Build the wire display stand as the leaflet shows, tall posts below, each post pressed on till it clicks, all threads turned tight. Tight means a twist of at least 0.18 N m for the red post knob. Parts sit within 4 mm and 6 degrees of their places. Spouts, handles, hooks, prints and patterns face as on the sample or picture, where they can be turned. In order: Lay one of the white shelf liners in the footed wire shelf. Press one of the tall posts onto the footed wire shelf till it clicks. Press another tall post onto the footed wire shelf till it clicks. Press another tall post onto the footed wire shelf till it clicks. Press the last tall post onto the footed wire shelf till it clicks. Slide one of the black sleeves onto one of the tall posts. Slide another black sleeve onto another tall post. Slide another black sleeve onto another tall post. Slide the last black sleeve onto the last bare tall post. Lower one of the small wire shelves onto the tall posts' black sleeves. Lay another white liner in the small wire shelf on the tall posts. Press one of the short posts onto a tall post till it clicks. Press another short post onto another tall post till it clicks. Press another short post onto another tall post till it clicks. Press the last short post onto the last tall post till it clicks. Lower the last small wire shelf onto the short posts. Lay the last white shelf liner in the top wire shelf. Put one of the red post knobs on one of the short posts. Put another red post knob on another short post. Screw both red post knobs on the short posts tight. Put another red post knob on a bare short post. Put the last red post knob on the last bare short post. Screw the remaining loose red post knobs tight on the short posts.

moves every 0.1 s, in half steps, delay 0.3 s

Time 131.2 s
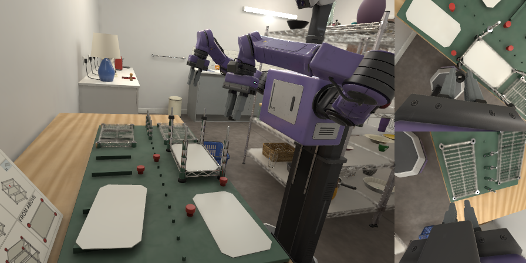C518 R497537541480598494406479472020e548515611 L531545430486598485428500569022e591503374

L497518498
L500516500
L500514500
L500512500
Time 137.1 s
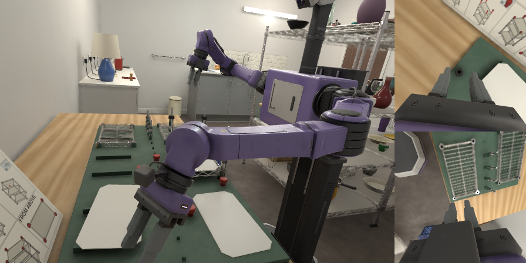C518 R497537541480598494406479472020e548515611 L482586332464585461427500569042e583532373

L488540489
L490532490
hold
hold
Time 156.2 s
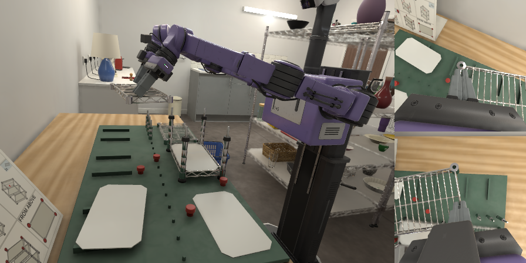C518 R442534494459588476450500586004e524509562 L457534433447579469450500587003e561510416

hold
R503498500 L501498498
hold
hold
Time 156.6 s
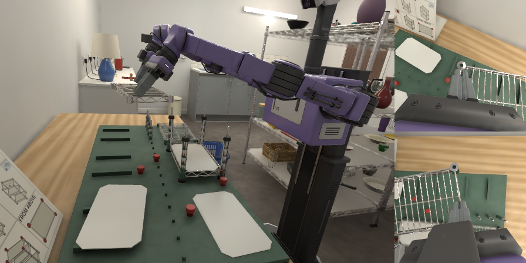C518 R442534494460588476450500586004e524509562 L457534434447579470450500587003e561510417

hold
R508492499 L506492499
R520484497500502500500 L515484496500502500500
R546480493500504500500 L539478490500504500500
R575480487500506500500 L560480484500508500500
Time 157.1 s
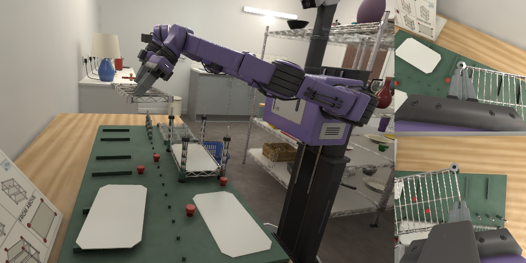C518 R442534494459588476450500587004e524509562 L457534433447579470450500587003e561510417

R602486484500510500500e516482553 L580486480500510500500
R617494480500512500500e518482552 L591494476500512500500e550504398
R624500480500512500500e518482547 L593502475500514500500
R626506481500512497500e518480537 L593506475501514498500
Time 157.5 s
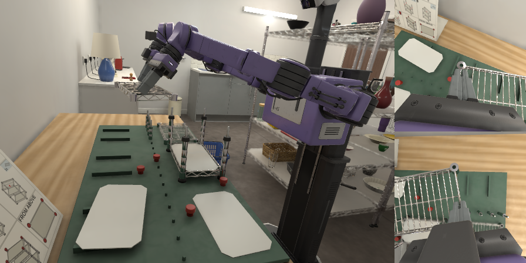C518 R447532493459588477452500588004e525507565 L461531432446579471452500588003e563509410

R626510481500514497500e518476530 L593508475501514498500
R627512479500514497500e518474520 L593512475501514498500
R625516478501514498500e517472514 L593514475500514500500
R624518477500512500500e515470506 L593518475498514499500
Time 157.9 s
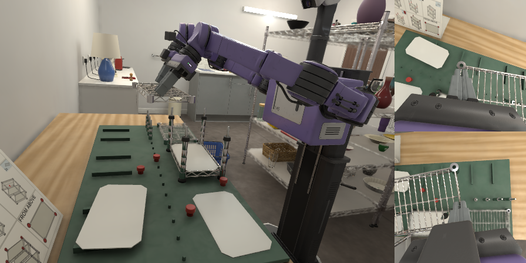C518 R467531490457588480458500591004e528504573 L476531428443578475459500591003e572510394

R617522477500512500500e513470499 L591522476498512499500
R607524480501510498500e510474492 L582524477501512498500
R581524486501508498500 L563524483501508498500
R553522491 L542522488
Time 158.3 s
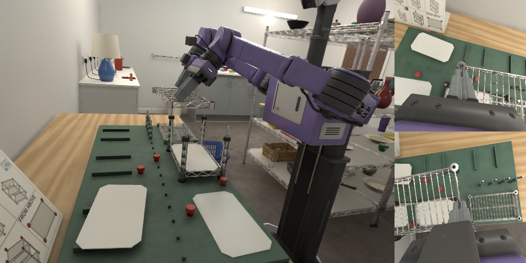C518 R487534487455588484466500594004e531499576 L491533424441578479466500594003e583512381

R528514495 L522516493
hold
hold
R502500501
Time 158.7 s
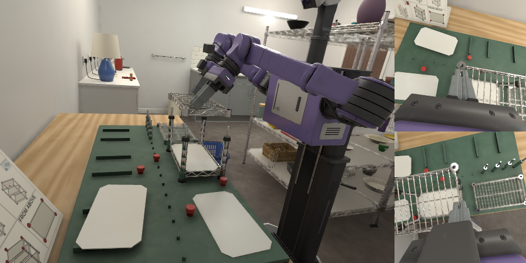C518 R501538484454588486471500596004e532496575 L502537421441579483471499596003e592515374

hold
hold
R502506501 L500506500
R502514501499500502500 L500512500499500502500
R503526500 L503522500
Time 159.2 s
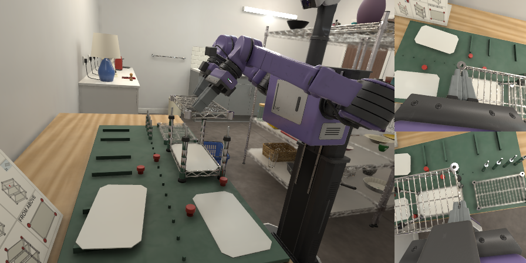C518 R503539483455588486471500596004e532495575 L503538421441579483471500596003e593515373

R503530500 L503528500498500503500
R503528500499500502500 L503526500
R502522501 L500522500
R502518501 L500516500
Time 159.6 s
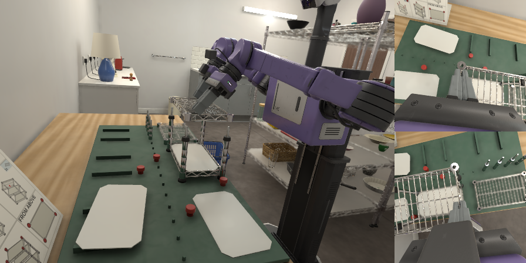C518 R503542483454588486471501596004e532496575 L503541421441578482471500596003e593516373

R500514500 L500514500
R500512500 L500512500
R502510501 L502512501
R502508501
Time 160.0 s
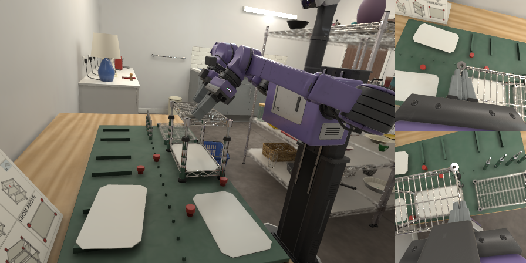C518 R503546483454587485472501596004e531497575 L503544421440578482471500596003e594518372

hold
hold
L500498500
hold
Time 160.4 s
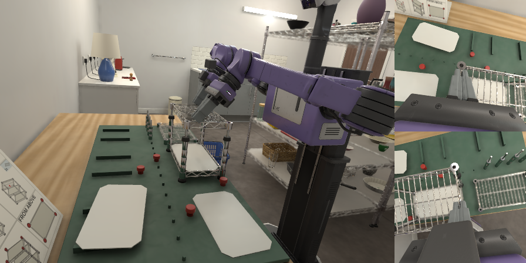C518 R503547483454587485471501596004e531498575 L503546421440578482471500596003e594518372

hold
R502504501 L501504498
R502512501e494512501 L503512500
R502524501 L503524500
R500532500 L500532500
R502530501 L500532500e498520499
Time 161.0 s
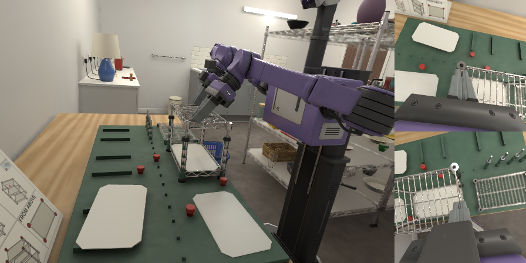C518 R503548483454587485472501596004e531498575 L503547421440578482472500596003e594519372

R502524501 L500526500
R502514501
hold
hold
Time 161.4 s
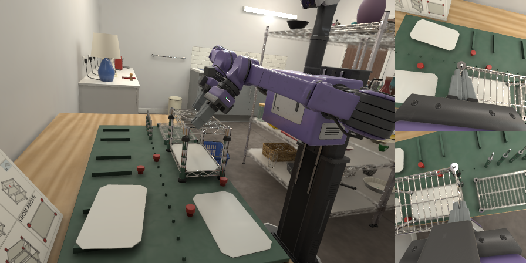C518 R503553483454587485472501596004e530501575 L503552421440578482471500596003e594520371

hold
hold
R500498500
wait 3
R500500500500500500517 L500500500500502500517
hold
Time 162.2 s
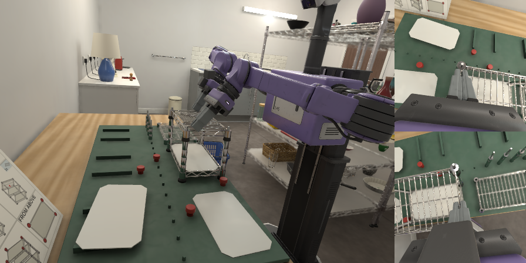C518 R503554483454587485472501596004e530501575 L503553421440578482471500596003e594522371

hold
hold
R502496501 L504496501
R508484503 L508484503
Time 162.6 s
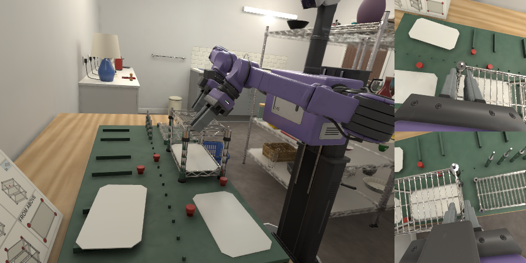C518 R503554483454587485472501596021e529501575 L503553421440578482472500596020e594522371

R513468506 L515468503500498500500
R518450513 L523454499503496502500
R515436530e522478528 L523458485508490503500
R509430560e532488559 L514484459515482506500
R500430590e541502585 L504514439523474509500
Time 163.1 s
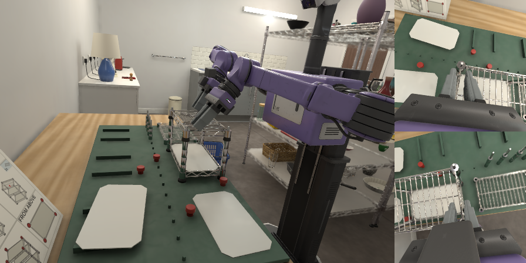C518 R504552484454587485471501596021e530500576 L504551421440578482472500596020e595521371

R489434612e549516601 L495534431527468510500
R483440625e557526604 L490542431531466512493
R480446633e562536603 L486544436531466512500
R478448636e565542595 L484544440531466512500
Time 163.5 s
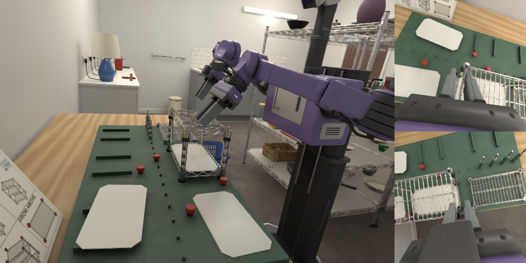C518 R505541492454587485471501596021e535497584 L507547416439577483464492593020e600520369

R478452636e565546585 L484544442532464510500
R476454635e563548574 L485544445532464510500
R476456632 L484544447534464511500
R478462619 L481542450534466511500
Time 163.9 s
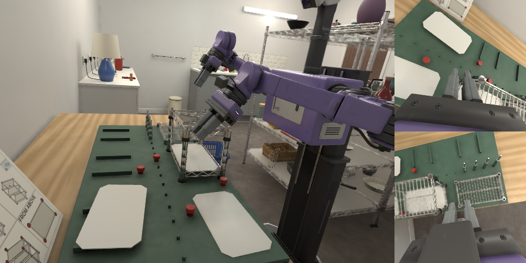C518 R502531512454587485471501596021e544503601 L505554405437576484448474582013e607525366

R483470593 L481542450534466511500
R487480564 L480544452534466511500
R492490536 L480544452534466511500
L477546452534466511500
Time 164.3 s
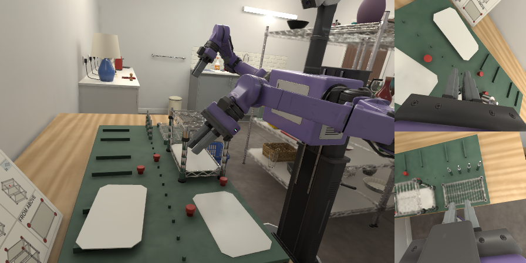C518 R499524533454587485471502596021e554510612 L502561396436575486436457563013e611528365

L475546453534466511500
L473548452532466510500e499524502
L469550454533468509500
L466554454535468510500
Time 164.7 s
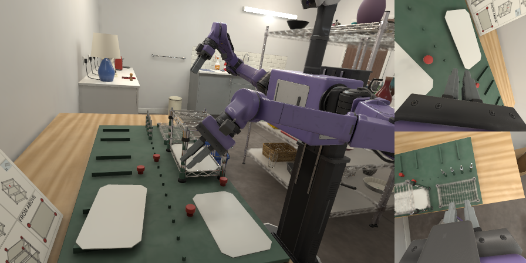C518 R497522541454587485471501596021e558513615 L499568389433574487429442540013e613530364

L458558456535468510500
L456558459532470510500
L455548471524476507500
L465534480518484505500
